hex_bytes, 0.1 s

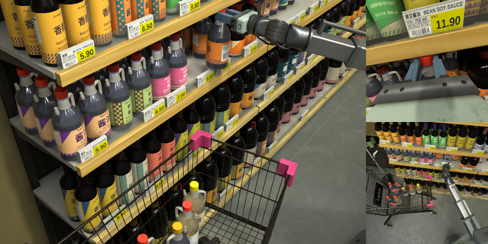R 137 528 1331, -76 -1 65, 65 0 76, 32. Camera 1708, 0 60 80, 100 0 0

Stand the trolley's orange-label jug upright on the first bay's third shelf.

8057FF878800800800FE7
